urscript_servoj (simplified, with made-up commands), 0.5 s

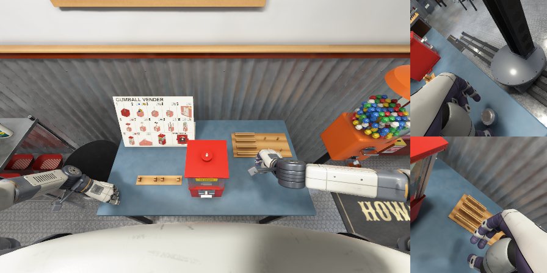R joints 47 63 -95 126 6 -62 90, 399 -230 222, 0 0 -100, 100 0 0, 15, tips 15 32 124, 23 62 126, 6 62 126, -10 40 66, -21 39 60. L joints 37 59 -97 56 141 -56 -144, 308 444 43, 0 0 -100, 27 96 0, 32, tips 15 -14 124, 15 -79 126, 6 -43 75, -10 -40 66, -22 -39 59. Torso joints 944. Base. Head 0 56. Camera 121 0 864, 56 0 -83, 0 -100 0
right: servoj([0.8176, 1.1073, -1.6613, 2.2001, 0.1068, -1.0871, 1.5663])
right: rq_move(214)
right: set_thumb([0.015, 0.032, 0.124])
right: set_index([0.023, 0.062, 0.126])
right: set_middle([0.006, 0.062, 0.126])
right: set_ring([-0.010, 0.040, 0.066])
right: set_little([-0.021, 0.039, 0.060])
left: servoj([0.6451, 1.0269, -1.6864, 0.9838, 2.4578, -0.9702, -2.5057])
left: rq_move(169)
left: set_thumb([0.015, -0.014, 0.124])
left: set_index([0.015, -0.079, 0.126])
left: set_middle([0.006, -0.043, 0.075])
left: set_ring([-0.010, -0.040, 0.066])
left: set_little([-0.022, -0.039, 0.059])
set_torso([0.944])
set_base([0.000, 0.000, 0.0000])
set_head([-0.0022, 0.9772])

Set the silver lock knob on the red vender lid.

right: rq_move(216)
right: set_middle([0.006, 0.062, 0.125])
left: servoj([0.5569, 0.9341, -1.5730, 0.8286, 2.4211, -1.0174, -2.5495])
left: set_index([0.015, -0.079, 0.125])
left: set_little([-0.021, -0.039, 0.059])
set_base([0.000, 0.000, 0.0001])
set_head([-0.0035, 0.9771])
